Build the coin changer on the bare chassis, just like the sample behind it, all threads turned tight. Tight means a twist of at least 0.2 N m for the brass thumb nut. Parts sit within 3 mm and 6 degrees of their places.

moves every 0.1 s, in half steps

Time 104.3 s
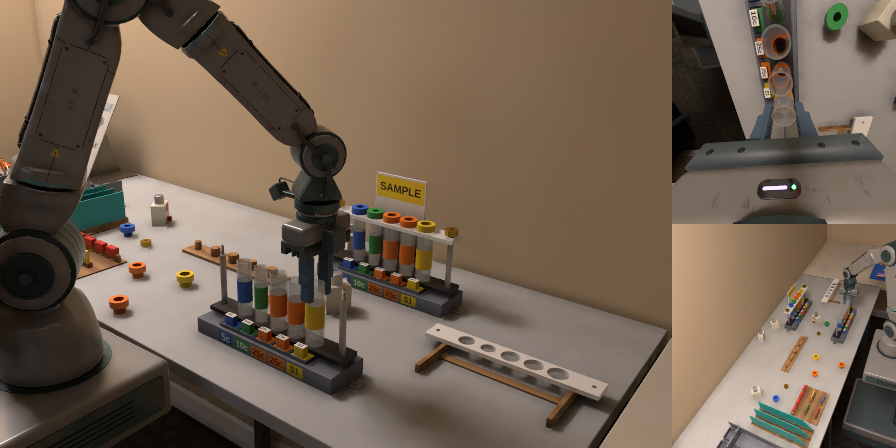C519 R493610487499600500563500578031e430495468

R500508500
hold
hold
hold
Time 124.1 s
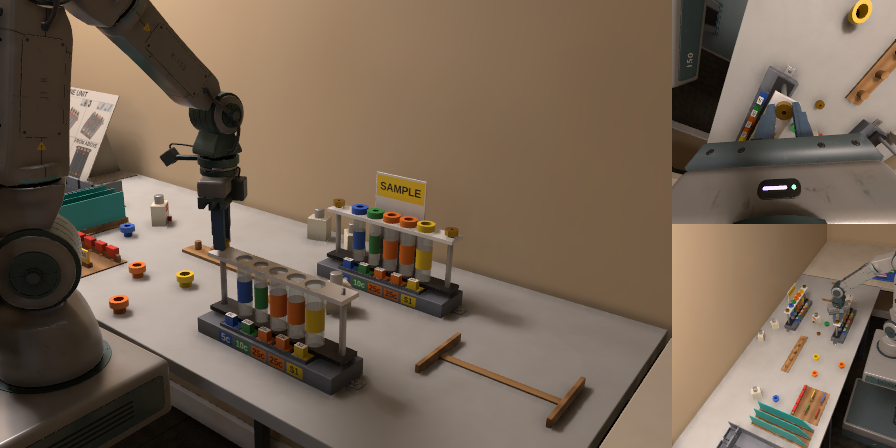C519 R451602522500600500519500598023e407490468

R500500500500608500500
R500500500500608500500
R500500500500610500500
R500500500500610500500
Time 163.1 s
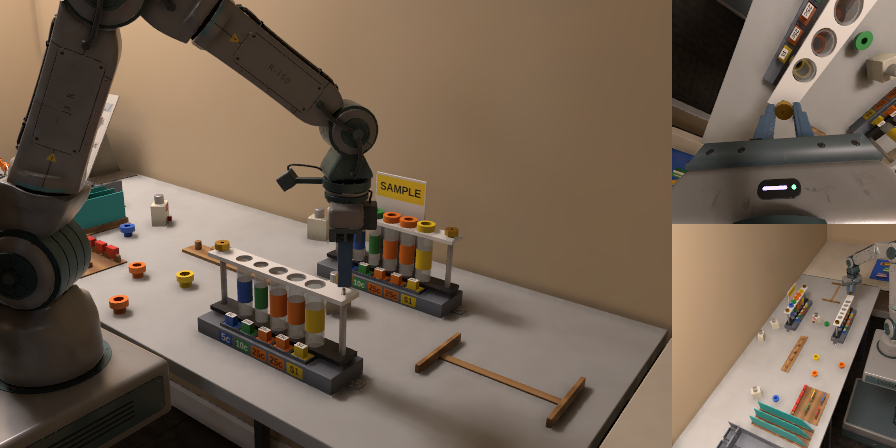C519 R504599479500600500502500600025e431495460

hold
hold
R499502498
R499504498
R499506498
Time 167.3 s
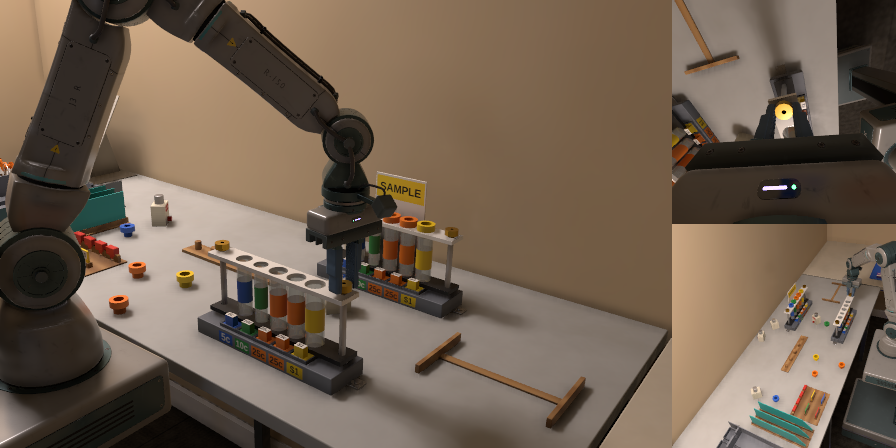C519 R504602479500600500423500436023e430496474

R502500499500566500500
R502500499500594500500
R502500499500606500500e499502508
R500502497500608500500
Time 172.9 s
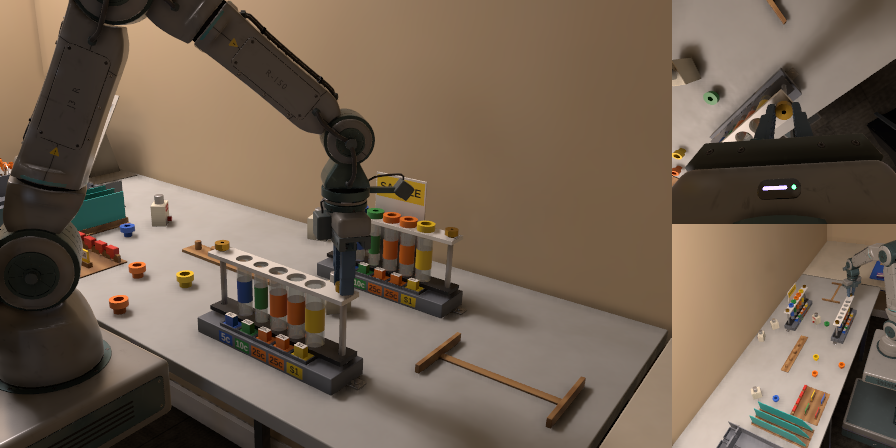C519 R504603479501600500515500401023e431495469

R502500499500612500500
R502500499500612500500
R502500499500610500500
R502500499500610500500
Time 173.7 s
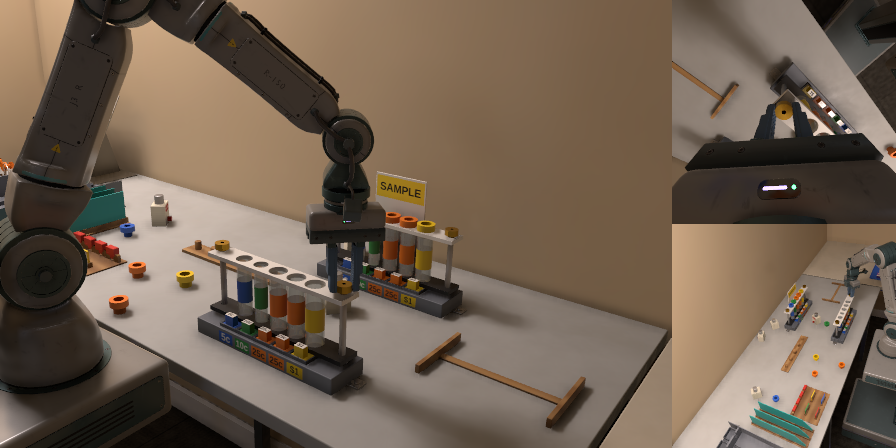C519 R504603479500600500400500493023e430496476

R502502499500610500500
R500502497500610500500
R500502497500610500500
R500502497500596500510e499502511
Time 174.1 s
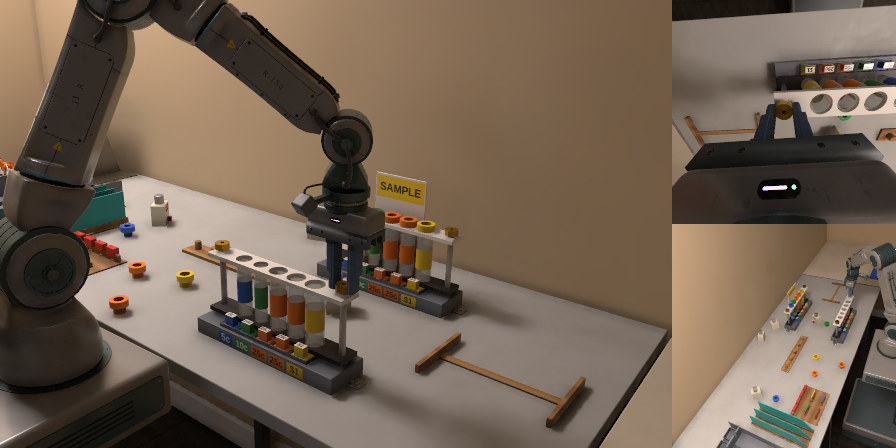C519 R504603479500600500427500568023e430497480

R500502497500520500500
R500500500500436500500
R500500500500396500500
R500500500500390500500
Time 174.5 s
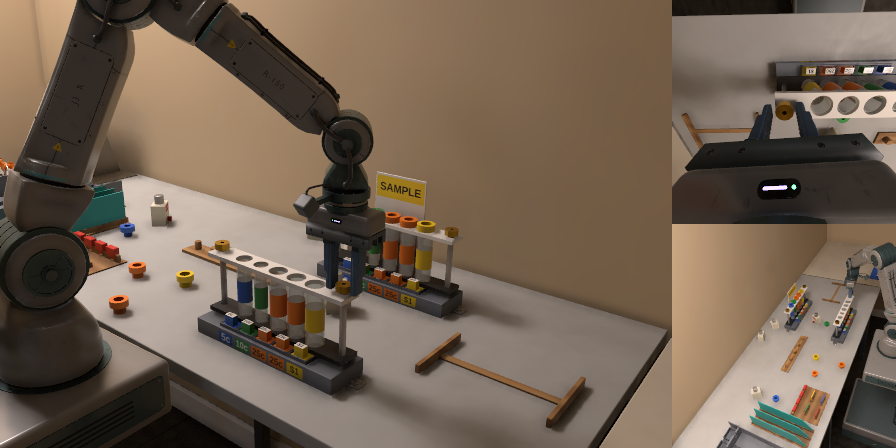C519 R504603479500600500412500548033e430496478

R500500500500390500500
R500498500500390500500
R498500501500390500500
R500500500500390500500
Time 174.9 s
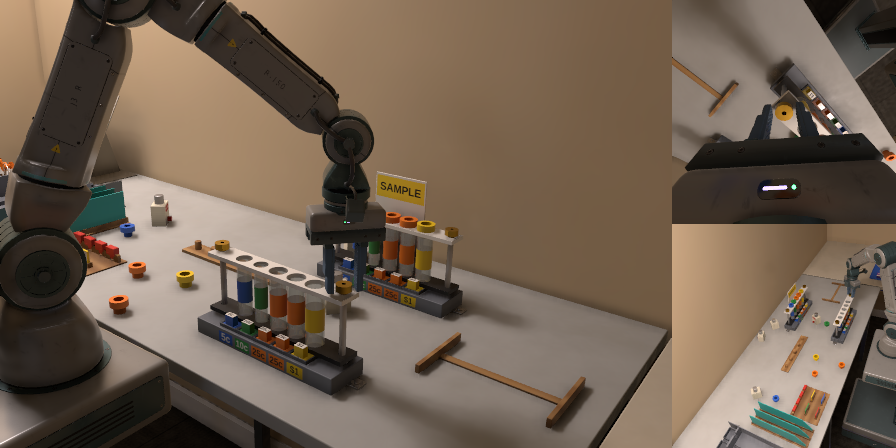C519 R504603479500600500405500469033e431496475

R500500500500390500500
R500500500500390500500
R500500500500390500500
R500500500500390500500
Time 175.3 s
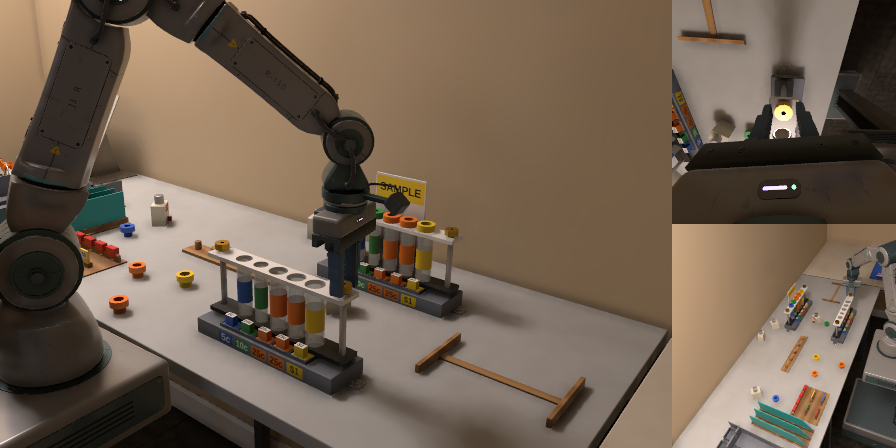C519 R504603479501600500458500409033e431496471

R500498500500390500500
R500500500500390500500
R500500500500390500500
R500500503500390500500
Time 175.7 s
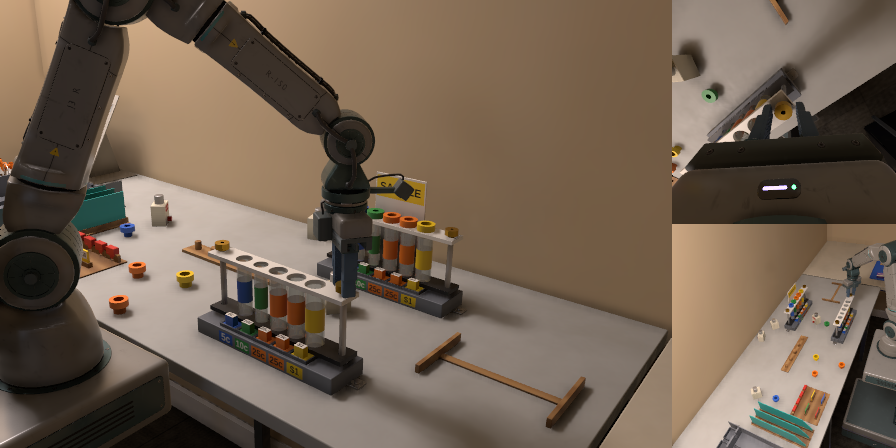C519 R504603479501600500538500408033e431495469

R498500501500390500500
R500500500500390500500
R500500500500390500500
R500500500500390500500
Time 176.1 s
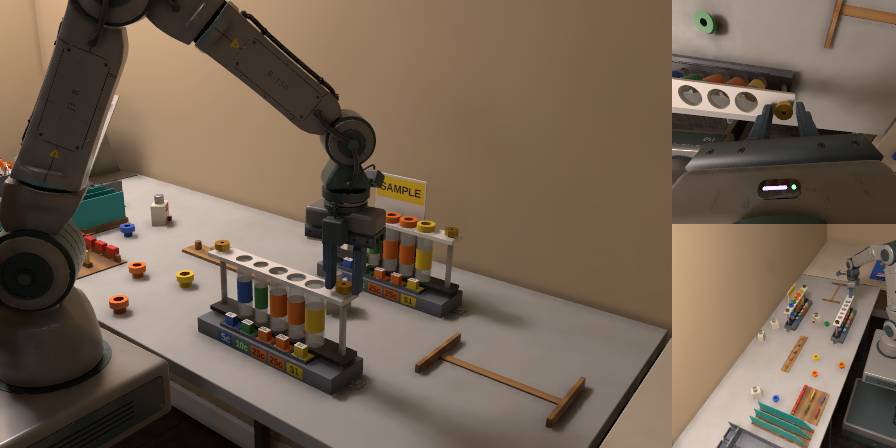C519 R504603479500600500594500465033e432495466

R500500500500390500500
R500500500500390500500
R500500500499390498500
R500498500500390497500
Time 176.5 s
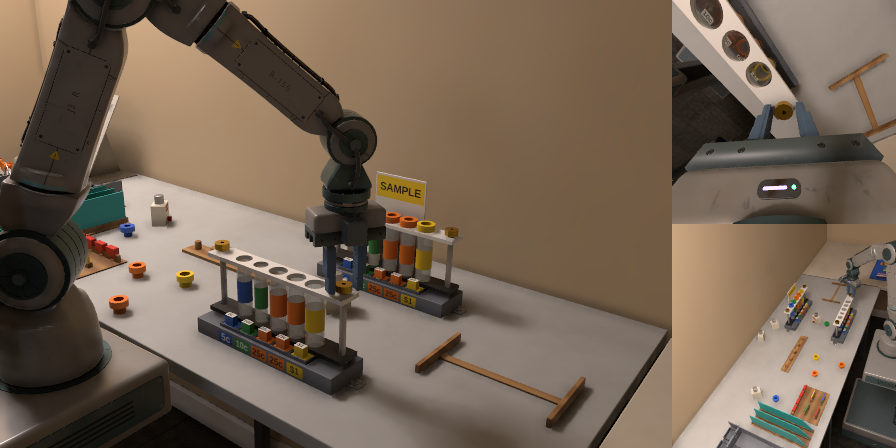C519 R504603479500600500589500545033e432495464

R500498500500390500500
R500500500500390500500
R500502500500390500500
R500500500500398500500
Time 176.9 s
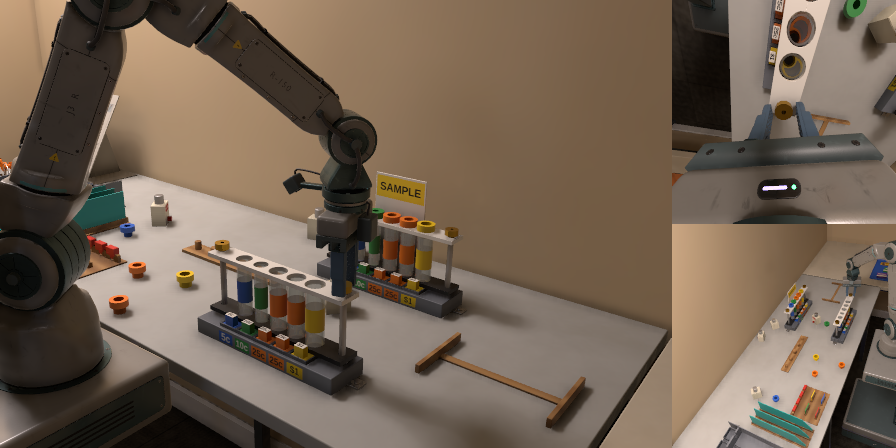C519 R504603479500600500528500596033e433496461

R500498500500436500500
R500500500500476500500
R500500500
hold
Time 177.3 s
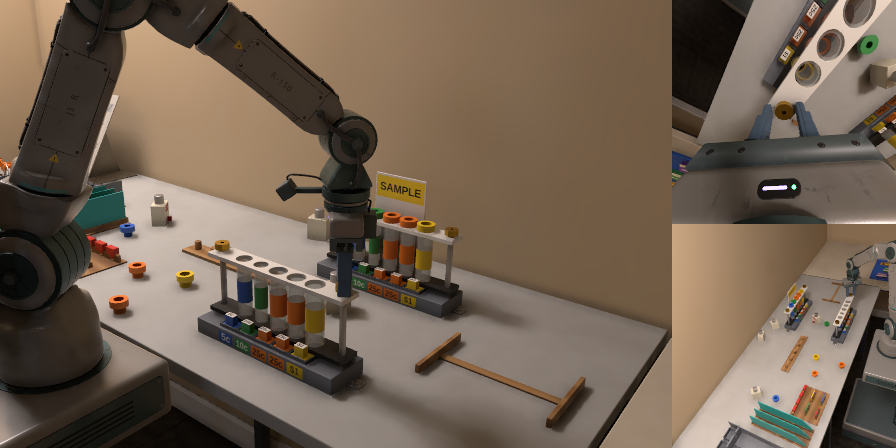C519 R504603479500600500499500600033e433496460

R500500500502508499480
R500500500500546500500
R500500500500588500500
R500500500500606500500
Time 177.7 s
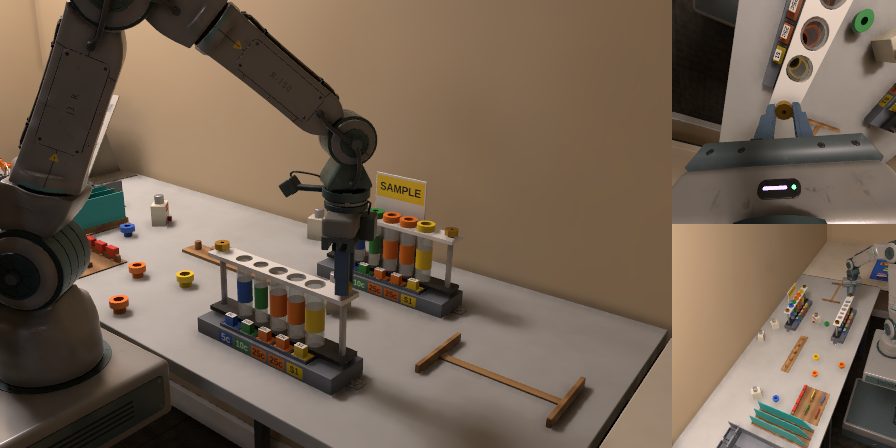C519 R504603479500600500522500598023e433496461

R500500500500610500500
R500500500501610502500
R500500500501610502500
R500500500500610500500
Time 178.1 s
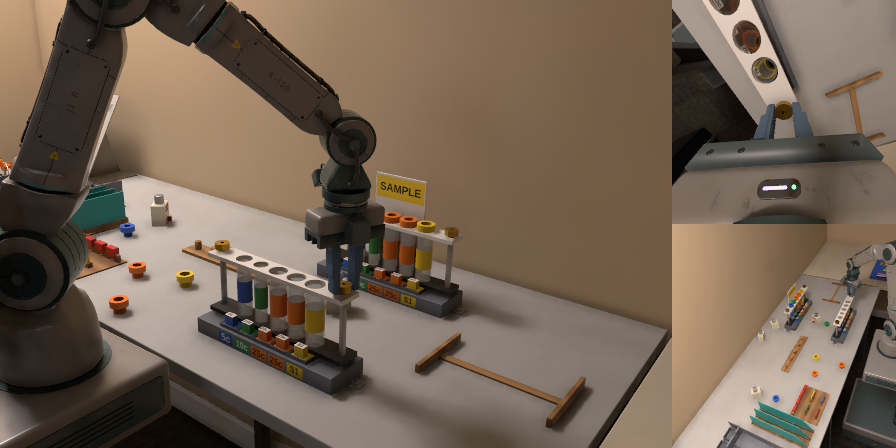C519 R504603479500600500591499542023e432495464

R500500500500610500500
R500500500500610500500
R500500500500610500500
R500500500501612502500
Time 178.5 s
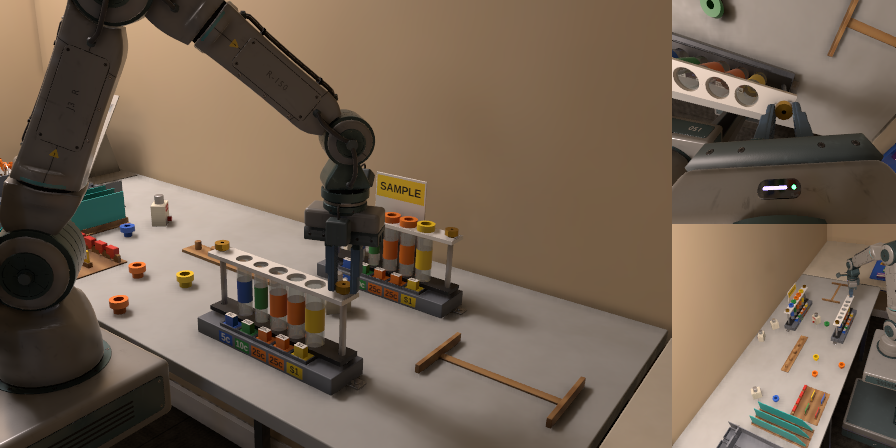C519 R504603479501600500592499462023e431495467

R500500500501612502500
R500500500501610502500e502500506
R500500500501610502500
R500500500501610502500
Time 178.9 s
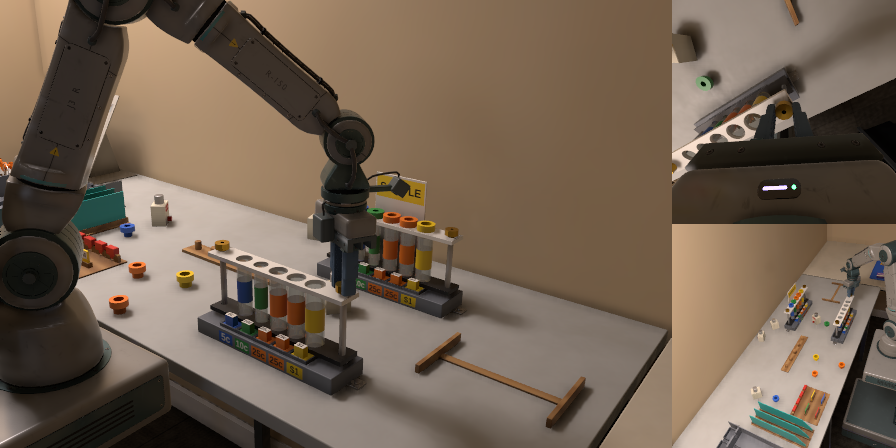C519 R504603479501600500534500406023e431495469

R502500499500610500500
R502500499500610500500
R502500499500610500500
R502500499501610502500
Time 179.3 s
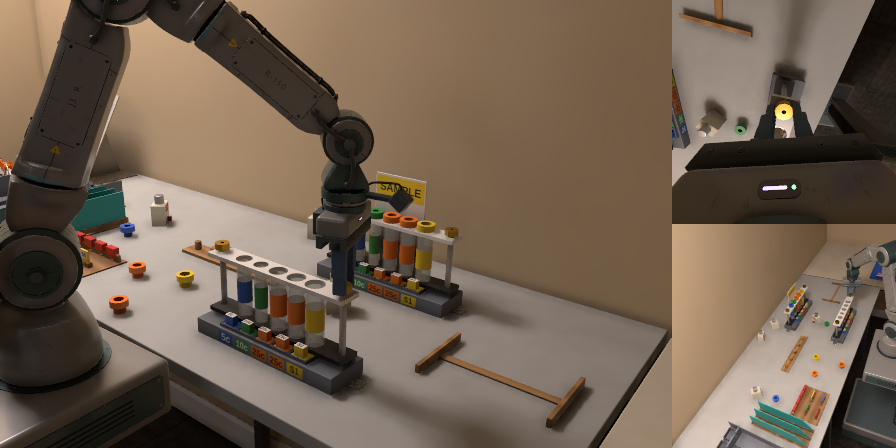C519 R504603479501600500455500411023e431495472

R502500499500610500500
R502500499500610500500
R502500499500610500500
R502500499500610500500
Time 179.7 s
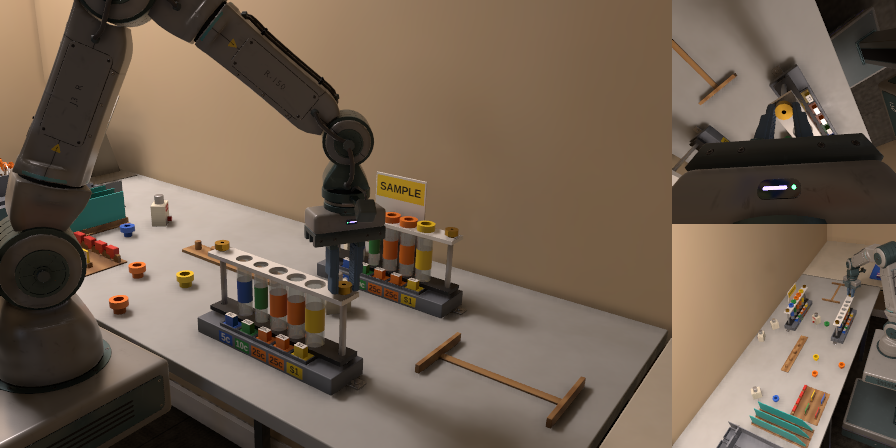C519 R504603479500600500404500472023e431496475

R502500499500610500500
R500500497500610500500
R500500497500610500500
R500500497500610500500e497502512
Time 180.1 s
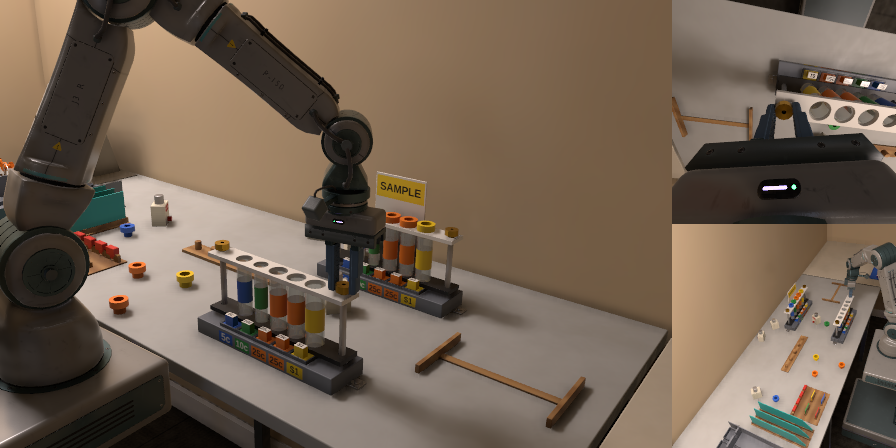C519 R504603479500600500414500551023e430496479

R500500497500596500510
R500500497500520500500
R499500498500438500500
R500500500500398500500
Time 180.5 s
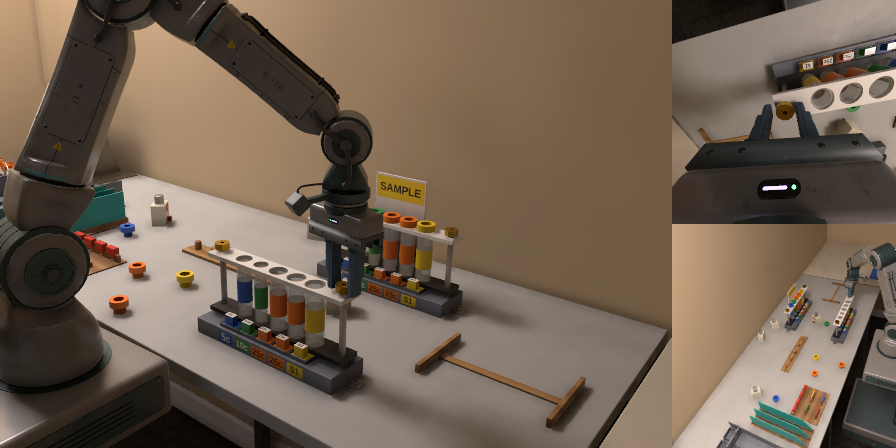C519 R504603479500600500424500566033e430497479

R500500500500390500500
R501500502500388500500
R498500501500388500500
R498500501500390500500
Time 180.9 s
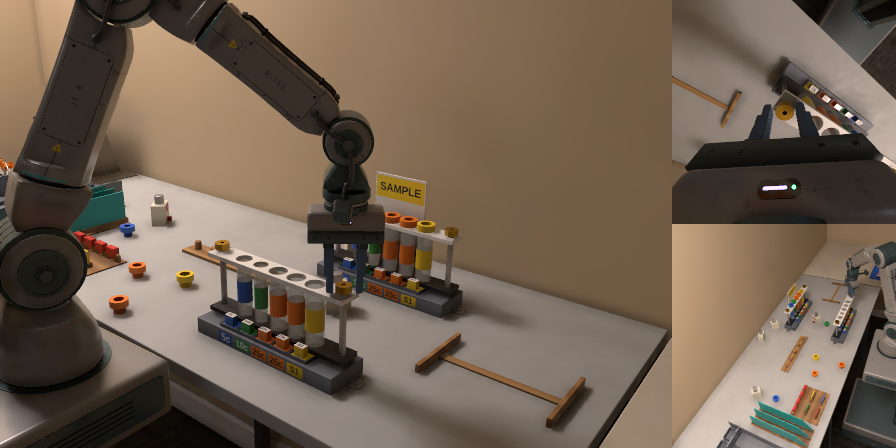C519 R504603479500600500401500489033e431496475

R500500500500390500500
R500500500500390500500
R500500500500390500500
R500498500500390500500
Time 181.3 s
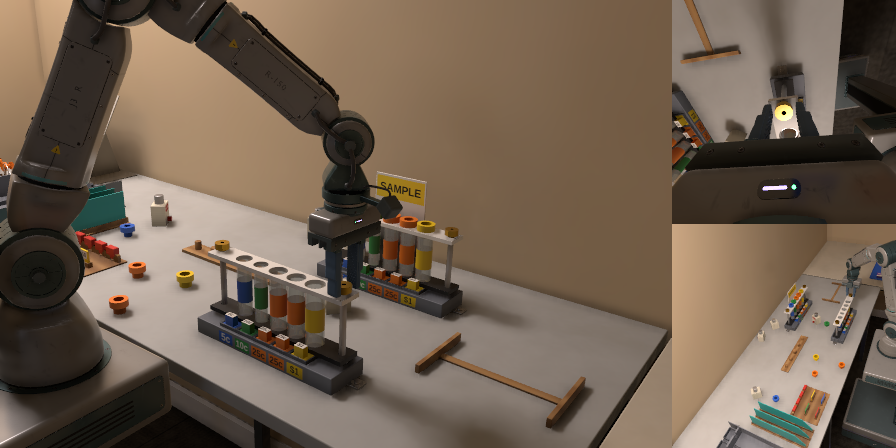C519 R504603479500600500441500419033e431496472

R500498500500390500500
R500500500500390500500
R500500500500390500500
R500500500500390500500
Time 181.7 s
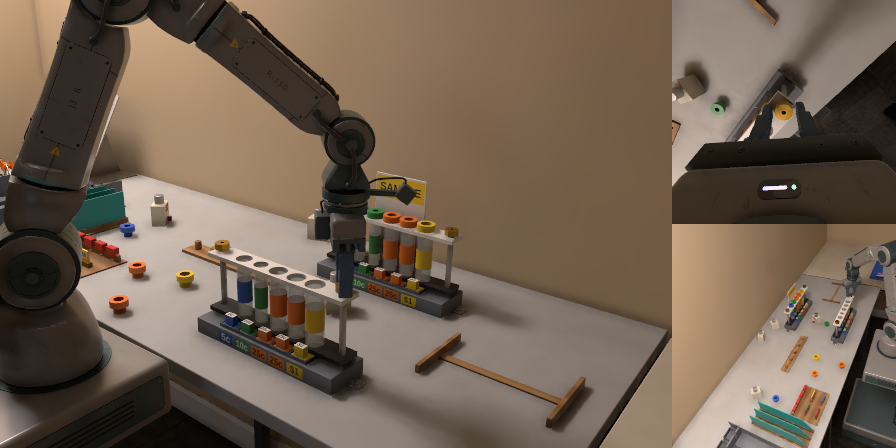C519 R504603479500600500519500402033e431495469

R500500500500390500500
R500500500500390500500
R500500500500390500500
R500500500500390500500
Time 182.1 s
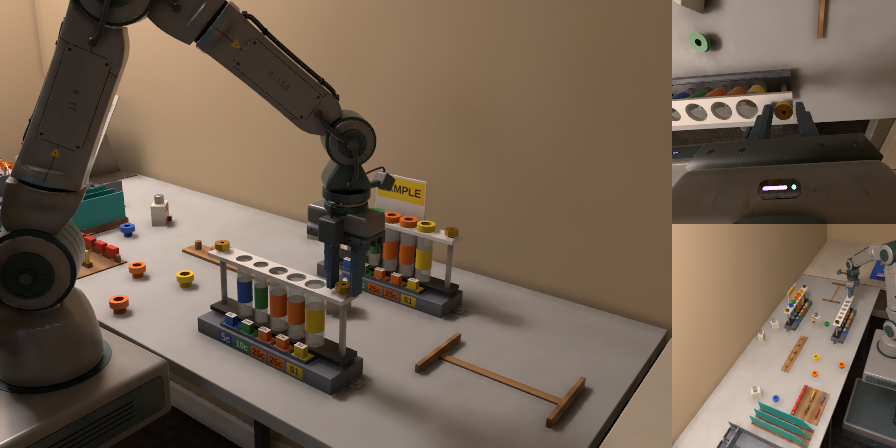C519 R504603479500600500585500447033e432495467

R500500500500390500500
R500500500502390499500
R500500500502390499500
R500500500499390498500
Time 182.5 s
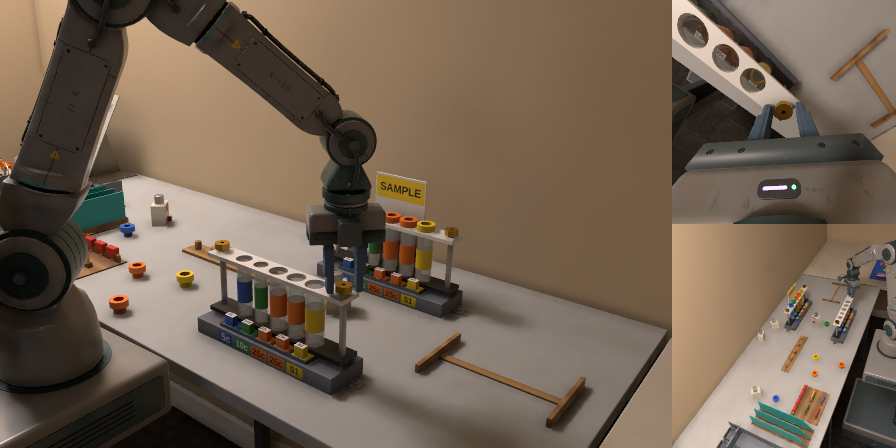C519 R504603479500600501597500526033e432495464

R500500500499390498500
R498500501500390500500
R500500500500390500500
R500500500500390500500
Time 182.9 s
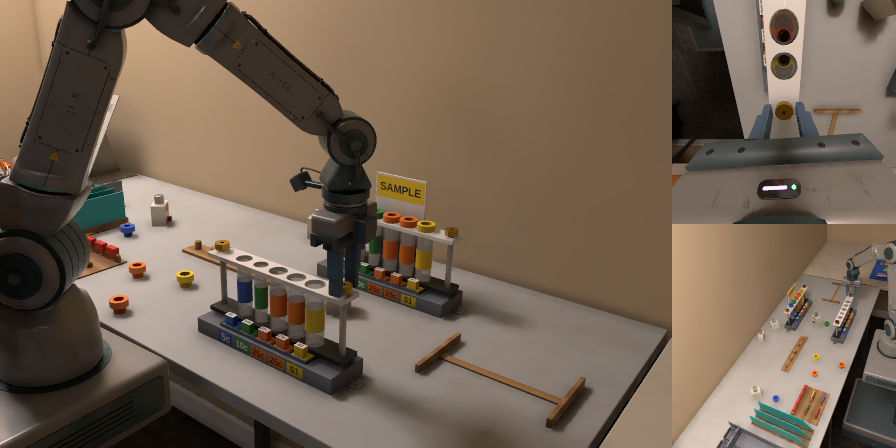C519 R504603479500600500547500588033e433496461

R500498500500398500500
R500498500500436500500
hold
R500500500500496500500
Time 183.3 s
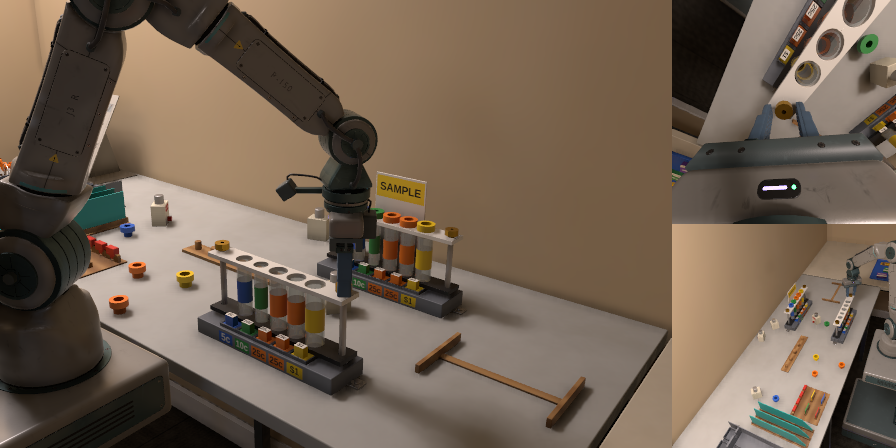C519 R504603479500600500499500600033e433496460

R500500500
hold
R500500500500508500480
R500500500500546500500
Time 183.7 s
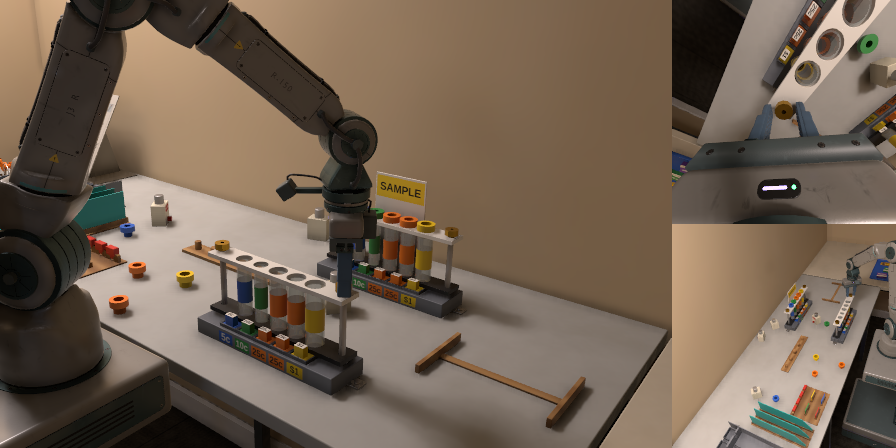C519 R504603479500600500501500600024e433496460

R500500500500588500500
R500500500500606500500
R500500500500610500500
R500500500500610500500
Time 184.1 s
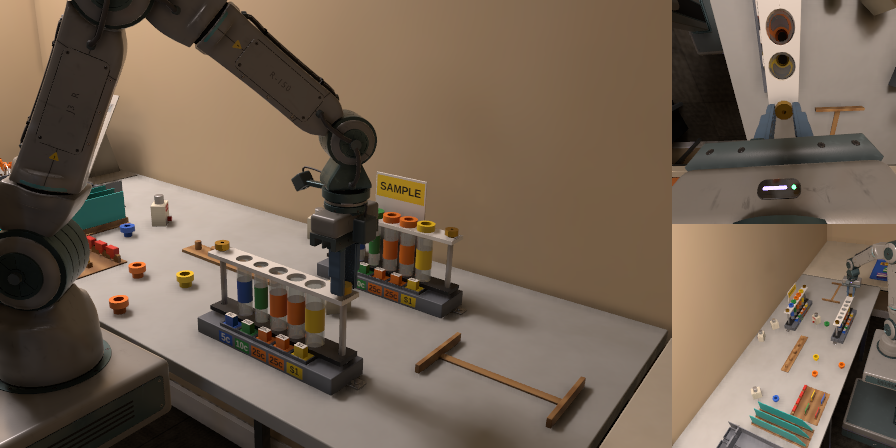C519 R504603479500600500567500574023e433495462

R500500500500610500500
R500500500500610500500
R500500500500606500500
R500500500500580500500
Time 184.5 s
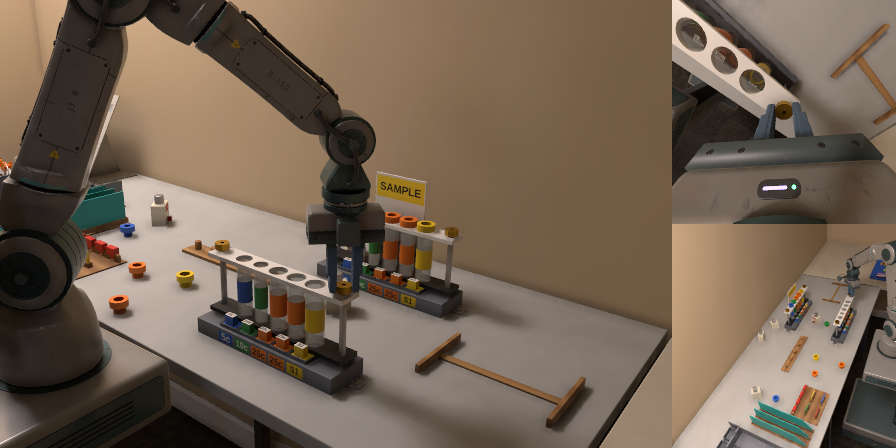C519 R504603479501600500600499503023e432495465

R500500500500552500500
R500500500500540500500
R500500500500536500500
R500500500500536500500
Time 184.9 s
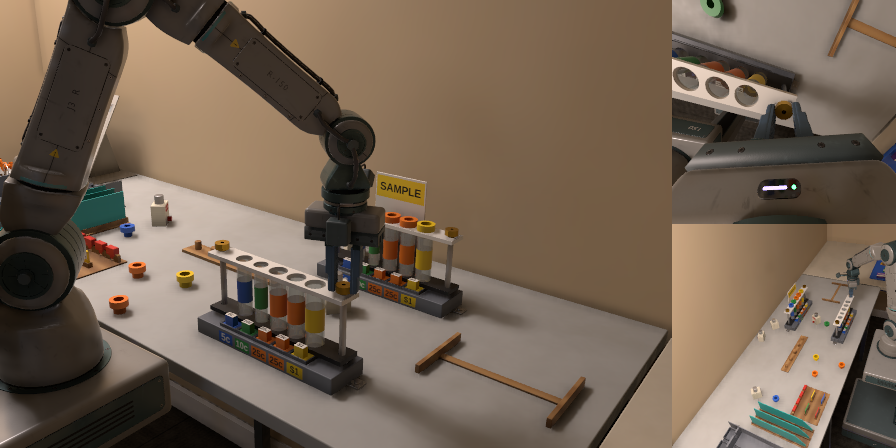C519 R504603479501600500595499469023e432495466

R500500500500540500500
R500502500500566500500
R500502500500594500500
R500502500501608502500
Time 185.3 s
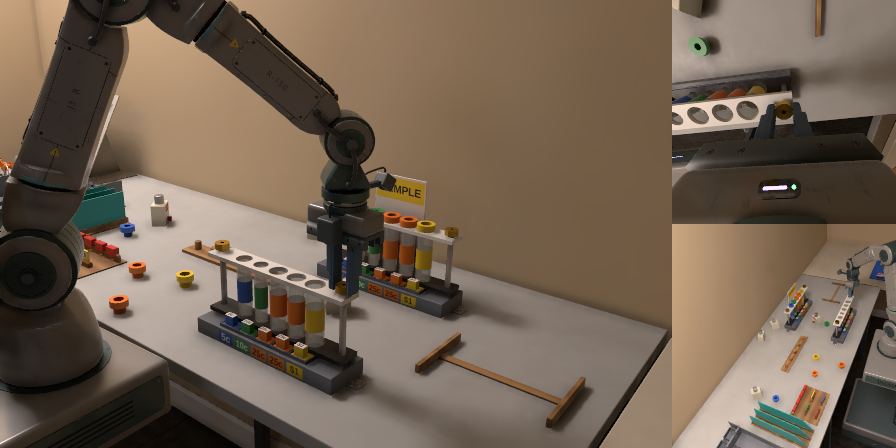C519 R504603479501600500569499428023e431495468

R500502500501610502500e501500504
R500502500500610500500
R500502500500606500500
R500502500500580500500
